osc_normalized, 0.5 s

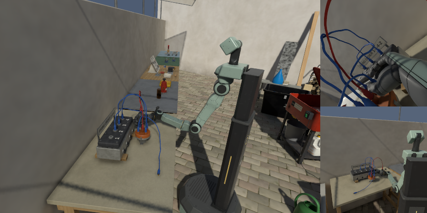R 550 405 146, -46 89 0, 88 46 8, 24, tips 20 35 149, 30 77 150, 8 78 150, -14 49 80. Base. Camera -307 1398 870, 51 -76 -40, -82 -57 4

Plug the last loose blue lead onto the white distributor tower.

[0.000, 0.000, 0.002, 0.000, 0.000, 0.000, 0.76, 0.000, -0.005, 0.001, 0.000, -0.051, 0.001, 0.000, -0.041, 0.001, 0.000, 0.000, 0.000, 0.000, 0.000, 0.000]
